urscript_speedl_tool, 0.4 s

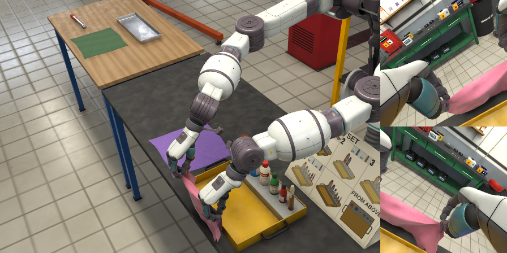R -125 1113 1125, 0 100 -1, -88 0 -48, 0, tips 24 63 149, 30 83 153, 6 57 153. L -21 1123 931, 1 100 1, 88 -1 48, 0, tips 21 -44 153, 30 -62 154, 6 -60 153. Base. Camera 1288, -6 63 78, 100 9 0

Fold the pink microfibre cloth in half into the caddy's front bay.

speedl(in_tool([0.003, -0.125, 0.062, 0.08, 0.00, 0.01]), a=5) # right
rq_move(255) # right
set_thumb([0.000, 0.000, 0.000]) # right
set_index([0.000, 0.000, 0.000]) # right
set_middle([0.000, 0.000, 0.000]) # right
speedl(in_tool([-0.002, 0.124, 0.063, -0.07, 0.00, 0.00]), a=5) # left
rq_move(255) # left
set_thumb([0.000, 0.000, 0.000]) # left
set_index([0.000, 0.000, 0.000]) # left
set_middle([0.000, 0.000, 0.000]) # left
set_base([0.000, 0.000, 0.000])
